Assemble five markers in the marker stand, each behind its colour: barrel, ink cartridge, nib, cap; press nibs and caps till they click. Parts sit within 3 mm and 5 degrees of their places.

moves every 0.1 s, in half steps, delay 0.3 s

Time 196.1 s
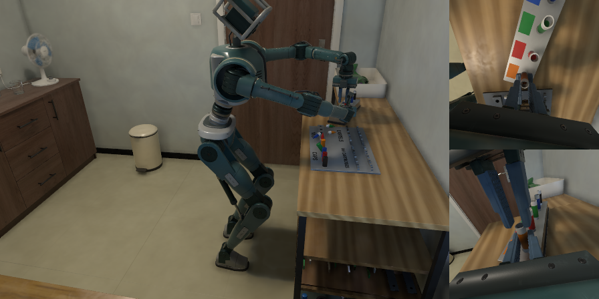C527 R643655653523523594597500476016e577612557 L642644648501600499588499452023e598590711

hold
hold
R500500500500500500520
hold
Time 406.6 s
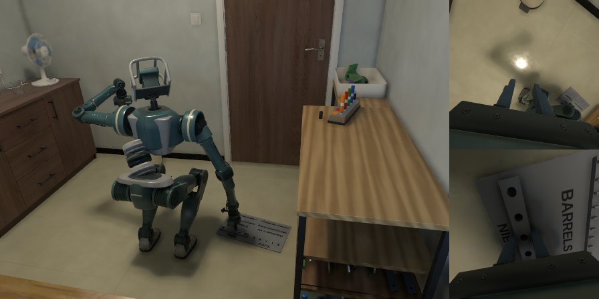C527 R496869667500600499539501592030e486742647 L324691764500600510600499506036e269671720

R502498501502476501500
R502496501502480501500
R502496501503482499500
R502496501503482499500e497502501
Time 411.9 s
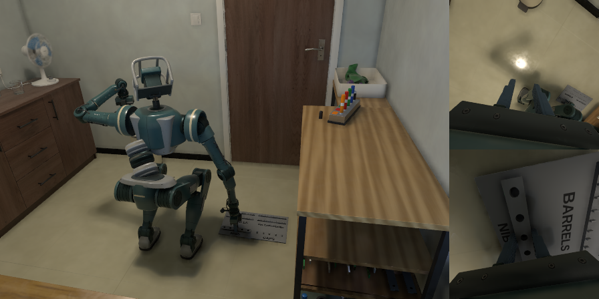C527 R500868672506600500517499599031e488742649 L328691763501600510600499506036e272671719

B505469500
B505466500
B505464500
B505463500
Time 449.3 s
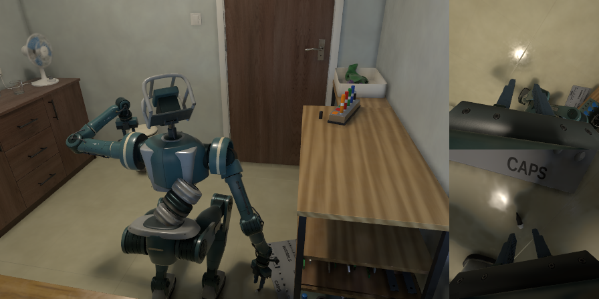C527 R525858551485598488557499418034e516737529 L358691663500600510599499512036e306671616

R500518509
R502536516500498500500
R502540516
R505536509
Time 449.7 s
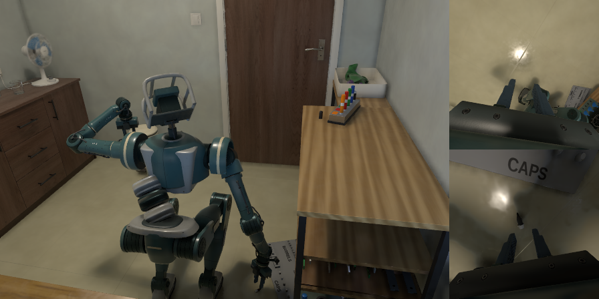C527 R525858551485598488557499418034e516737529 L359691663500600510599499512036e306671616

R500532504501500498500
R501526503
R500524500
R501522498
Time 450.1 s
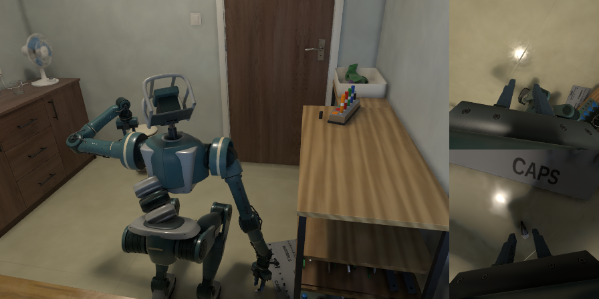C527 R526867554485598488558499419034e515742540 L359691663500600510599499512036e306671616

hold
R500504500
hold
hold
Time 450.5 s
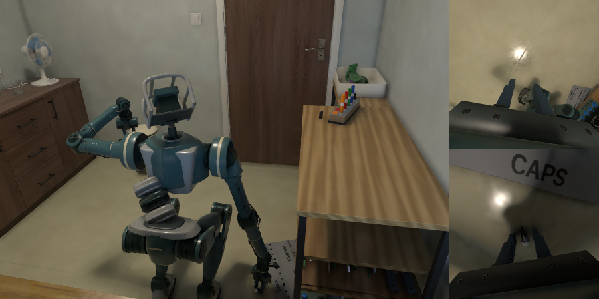C527 R526871554485598489558499419034e513746549 L359691663500600510599499512036e306671616

hold
R502502501500500500466
hold
hold
hold
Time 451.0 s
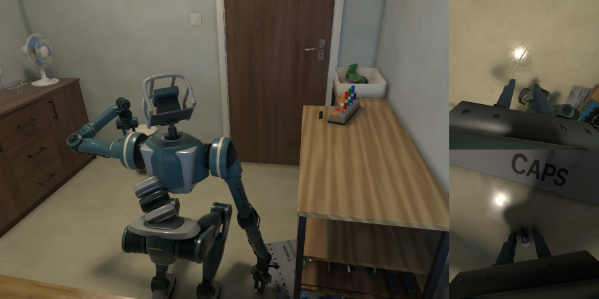C527 R526872554485598488558499419034e513746551 L359691663500600510599499512036e306671616

hold
hold
hold
hold
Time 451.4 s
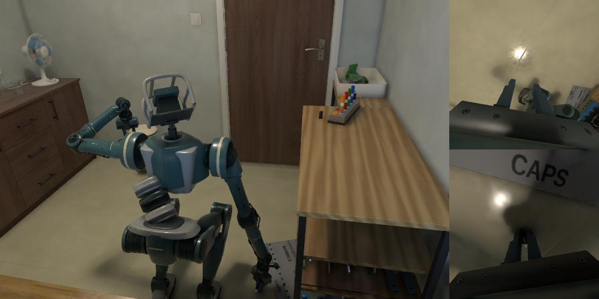C527 R526872554485598489558499419012e513746552 L359691663500600510599499512036e306671616

R500480500
R500460500
R499444497
R500434500
R498428499
R497428501e512456435
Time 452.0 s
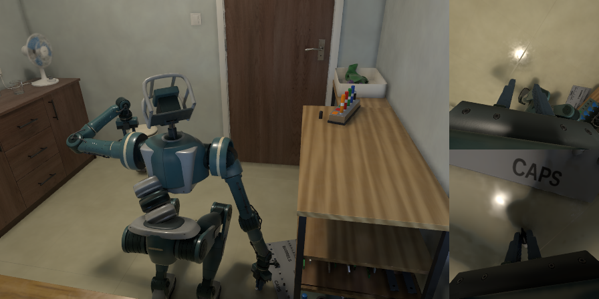C527 R526866554486598488558499419012e515743543 L359691663500600510599499512036e306671616

R499434502500502500500
R502442501
R502460501
R500482500
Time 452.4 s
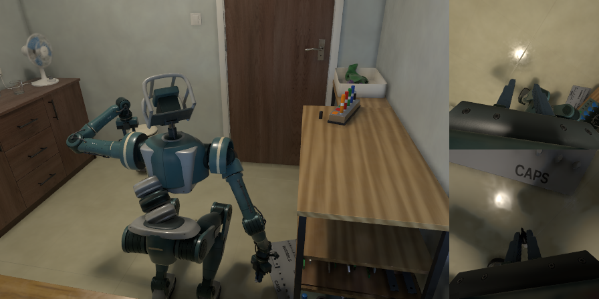C527 R525849554486598489558499418012e519732524 L359691663500600510599499512036e306671616

hold
hold
R500502500
hold
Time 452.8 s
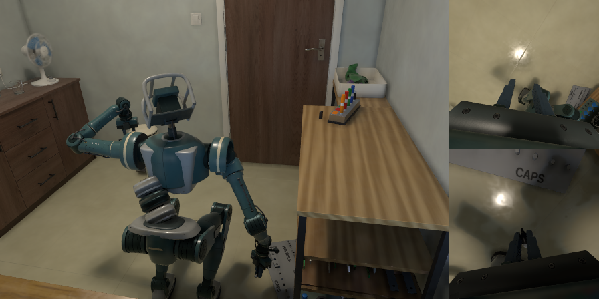C527 R525844554486598489557499418012e520728520 L359691663500600510599499512036e306671616

hold
R500502500
hold
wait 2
R502498501 L500498500
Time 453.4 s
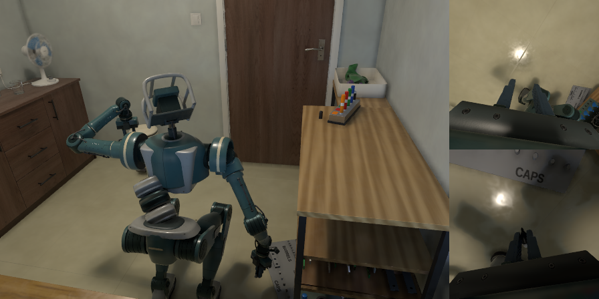C527 R525844554486598489557499418012e520729520 L359691663500600510599499512036e306671616

R502492501e500494500 L500492500e500494500
R500484500e500484500 L500484500e500484500
R498478499e499476502 L500478500e500476500
R500470500e499470502 L500470500e500468500
R500464500e499464502 L500464500e500460500
R500456500e500458500 L500456500e500458500
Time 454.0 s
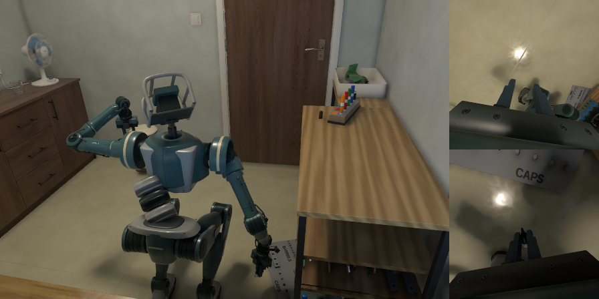C527 R525842554485598489557499418012e520725520 L358688663500600510599499512036e306668616

R500450500e502452496 L500450500e502458505
R500446500e502450495 L500448500e503458508
R500450500e502454496 L502450501e502456505
R500458500e500458500 L500456500e500458500
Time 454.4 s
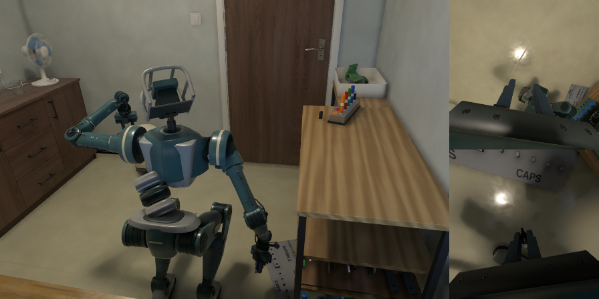C527 R525835554485598489557499418012e520719520 L358681663500600510599499512036e306662616

R500460500e499460502 L500460500e499458497
R500456500e500456500 L500458500e500458500
R502454501e500456500 L500454500e500456500
R500456500e502456501 L500454500e500456500
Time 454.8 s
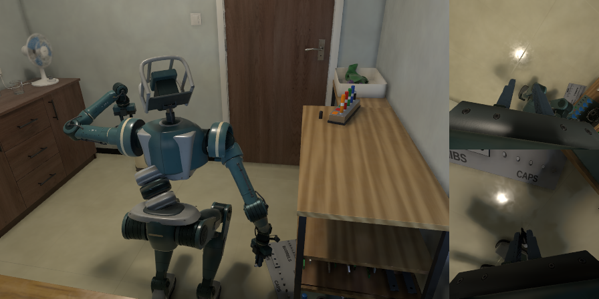C527 R525824554486598489557499418012e520709519 L359670663500600510599499512036e307652617

R499460502e501458503 L500458500e499456497
R500458500e500458500 L500458500e500456500
R500458500e500460500 L500460500e501458498
R500460500e500460500 L500460500e500460500
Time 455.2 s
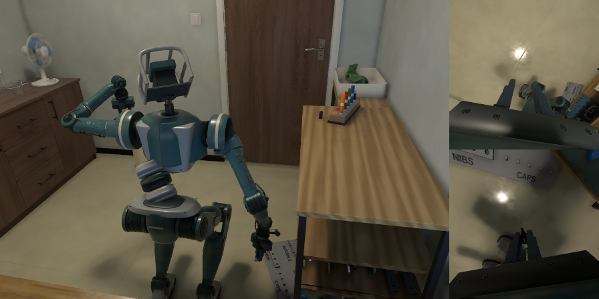C527 R525813554485598489557499418012e521697519 L359659663500600510599499512036e307641617

R500462500e499462502 L500462500e499460497
R500458500e500458500 L500458500e500460500
R500458500e500458500 L500458500e500458500
R500460500e499460502 L500460500e499458497
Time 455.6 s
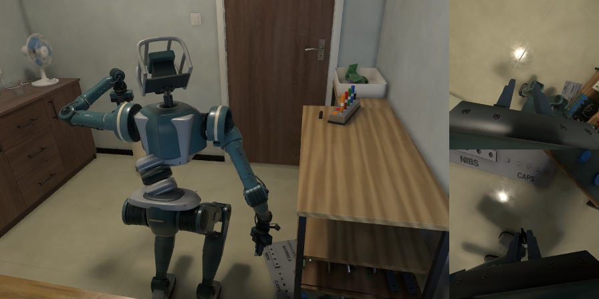C527 R526805554486598489557499418012e521690519 L359651663500600510599499512036e307634617

R500458500e500458500 L500458500e500458500
R500456500e501458498 L500456500e501458503
R500458500e500460500 L500458500e500460500
R500462500e499462502 L500462500e499460497
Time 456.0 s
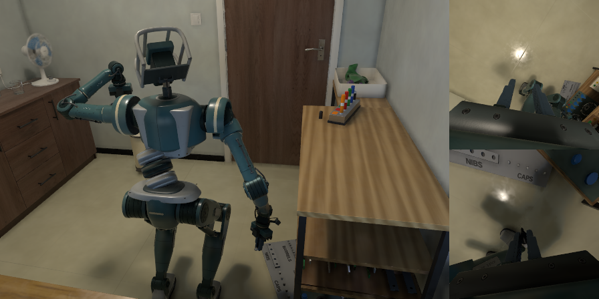C527 R526796554486598489557499418012e520681519 L359642663500600510599499512036e307625617

R500462500e499460502 L500462500e499460497
R500460500e499460502 L500458500e500458500
R500456500e500458500 L500458500e500458500
R500458500e500458500 L500460500e500458500
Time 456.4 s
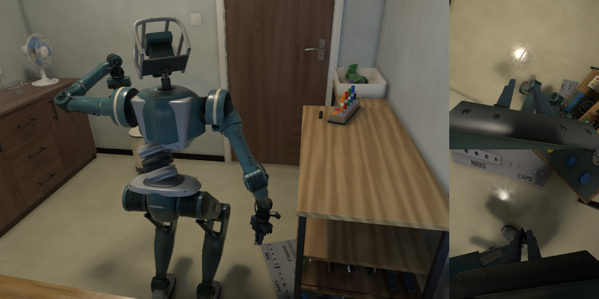C527 R526787554486598489557499418012e520672519 L359634663500600509599499512036e307616617

R500460500e502458501 L500460500e500458500
R500458500e502458501 L500458500e500458500
R500458500e500458500 L500456500e500458500
R500458500e500458500 L500458500e500458500
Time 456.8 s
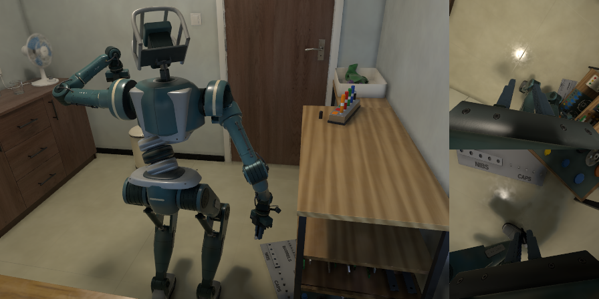C527 R526778554486598489557499418012e520663519 L359625663500600510599499512036e307607617

R500460500e499460502 L500460500e499458497
R500464500e498462504 L500464500e498456495
R500472500e497468507 L500470500e498456490
R500478500e498476505 L500478500e499468493
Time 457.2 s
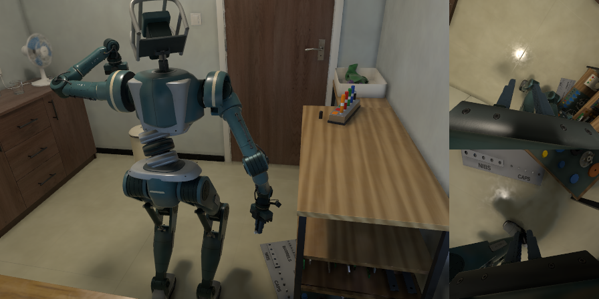C527 R525769554486598489557499418012e521654519 L359615663500600510599499512036e307598617

R500486500e499484502 L500486500e499482497
R500492500
hold
hold
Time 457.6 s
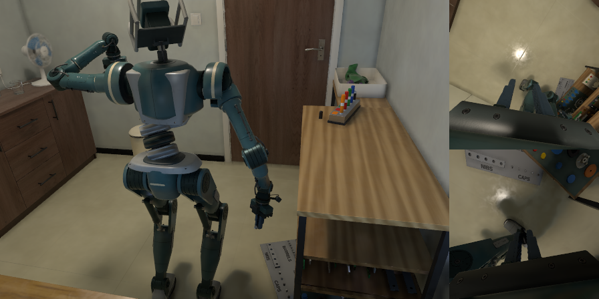C527 R526763554485598489557499418012e520646520 L359609663500600510599499512036e306588616

hold
R495486535510494498500
R490472572522486495500
R487462597530480492500
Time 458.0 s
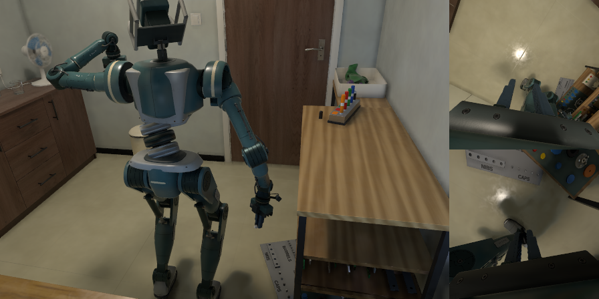C527 R526762554486598489557499418012e520646520 L359608663500600510599499512036e306588616

R484458609535480491500
R481456616537480495500
R482454619537482497500
R482454619536482498500
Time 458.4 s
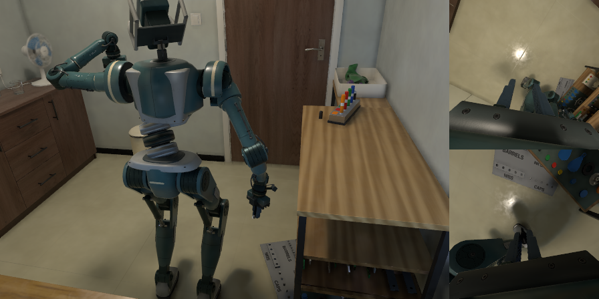C527 R523756570490599504566509426012e520645519 L358608663500600510599499512036e306588616

R479454615538484499500
R479452615537486501500
R479452615536486503500
R479450615537486506500
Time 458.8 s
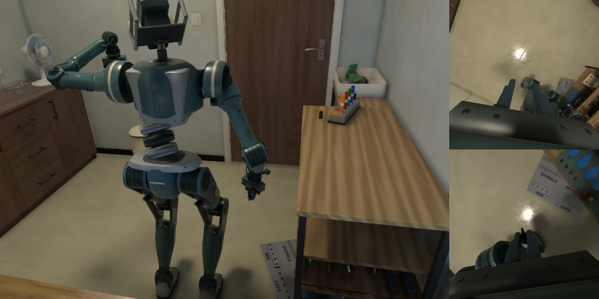C527 R519745599490594533577528442012e520647522 L359608663500600510599499512036e306588616

R478450613536488507500e532512545
R478450613533490510500e535512553
R478450613533490510500e537512560
R478448613532492512500e537510565
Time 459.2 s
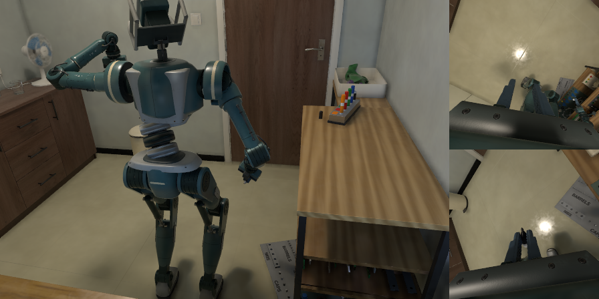C527 R514734624483582555580544460012e525650530 L359608663500600510599499512036e306588616

R480450609529494513500e538506572
R482456595525494513500e537500569
R484464574519496511500e530496560
R492480542510498507500e519496535
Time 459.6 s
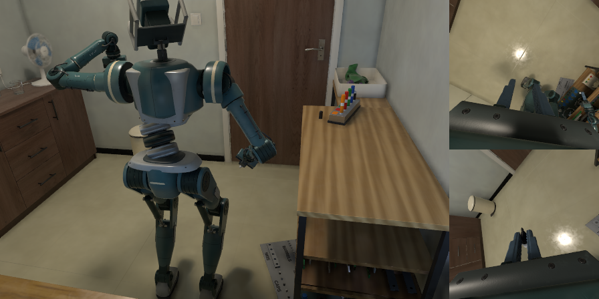C527 R510725645474567569578557475012e530652540 L359608663500600510599499512036e306588616

hold
hold
hold
hold
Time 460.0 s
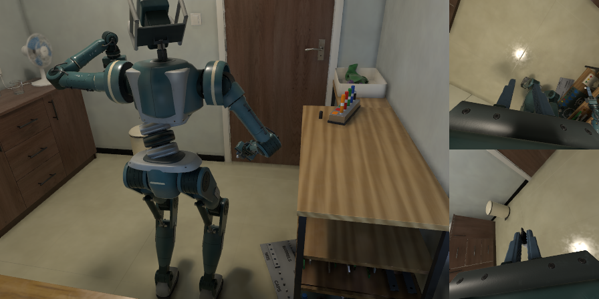C527 R507719659468557576575564483012e537652552 L358608663500600510599499512036e306588616

hold
R500498500
hold
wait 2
R507486514507504499500
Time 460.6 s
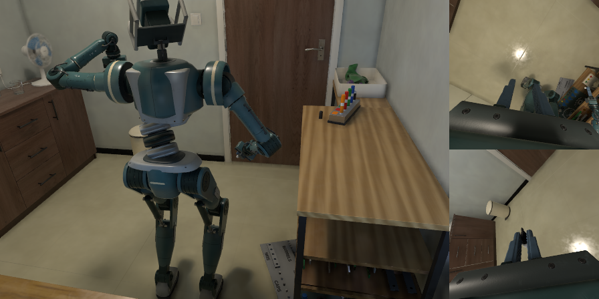C527 R507719659468557576575564483012e537652552 L359608663500600510599499512036e306588616

R516474529515508496500
R518462539520510496500
R519456541524510495500
R519448541526510496500
R521442542528510495500
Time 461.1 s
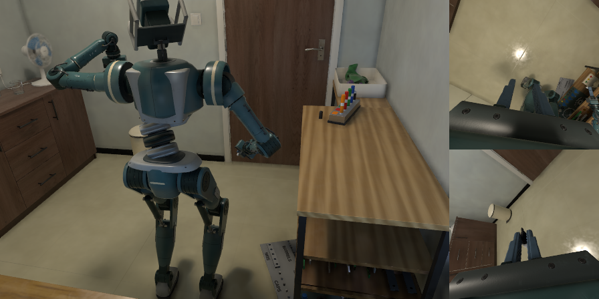C527 R509716661471553579575564485012e536653552 L359608663500600510599499512036e306588616

R521432542533512495500
R521426540535512496500
R523418537537512497500
R524412535538514497500
